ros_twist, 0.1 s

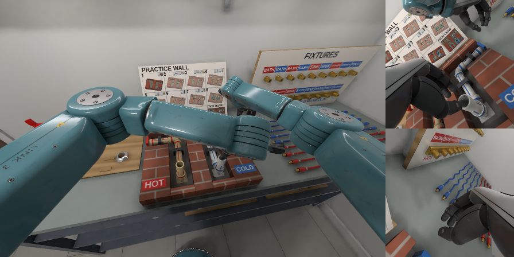R 646 -252 98, -1 -3 -100, 28 -96 2, 11, tips 16 34 124, 24 60 125, 7 60 125. L 423 -97 146, 3 0 -100, -98 -17 -3, 19, tips 15 -30 124, 21 -65 125, 4 -63 125. Base. Head 0 43. Camera 155 0 508, 73 0 -68, 0 -100 0

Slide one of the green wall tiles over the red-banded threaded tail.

right_twist: {linear: {x: 0.000, y: 0.000, z: 0.000}, angular: {x: 0.00, y: 0.00, z: 0.00}}
right_gripper: {position: 0.011}
right_thumb: {thumb_x: 0.000, thumb_y: 0.000, thumb_z: 0.000}
right_index: {index_x: 0.000, index_y: 0.000, index_z: 0.000}
right_middle: {middle_x: 0.000, middle_y: 0.000, middle_z: 0.000}
left_twist: {linear: {x: 0.121, y: 0.206, z: 0.028}, angular: {x: 0.00, y: 0.00, z: 0.00}}
left_gripper: {position: 0.049}
left_thumb: {thumb_x: 0.000, thumb_y: 0.060, thumb_z: 0.001}
left_index: {index_x: 0.000, index_y: -0.058, index_z: 0.000}
left_middle: {middle_x: 0.000, middle_y: -0.061, middle_z: 0.000}
cmd_vel: {linear: {x: 0.000, y: 0.000}, angular: {z: 0.00}}
head: {pan: 0.00, tilt: 0.00}
